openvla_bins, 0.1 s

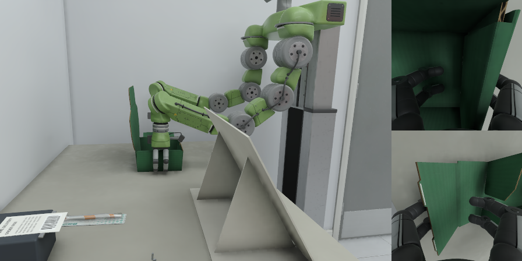R -182 45 1404, 2 99 -12, 13 -12 -98, 43, tips 18 -30 131, 18 29 131, -18 29 131, -18 -30 131. L -135 150 1093, -3 98 17, 14 18 -97, 44, tips 18 30 130, 18 -30 130, -18 -30 130, -18 30 131. Base. Camera 364, 1 -98 -20

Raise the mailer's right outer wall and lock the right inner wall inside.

129 119 115 127 128 128 88 128 128 128 128 128 128 128 128 128 128 128 128 128 128 128 128 128 128 121 128 128 128 128 129 128 128 128 128 128 128 128 128 128 128
